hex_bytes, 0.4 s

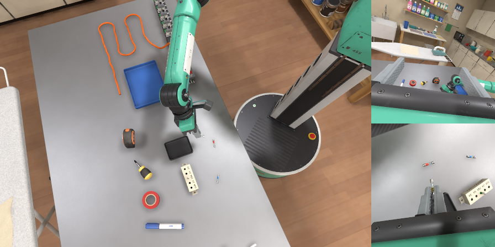R 33 808 248, 37 87 -32, 1 -35 -94, 5. L 317 355 23, -100 7 4, 3 -17 99, 110. Camera 1702, -1 94 34, 100 1 0

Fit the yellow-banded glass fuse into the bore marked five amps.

7D69307A76F068F4D2F5B800800800800800800000
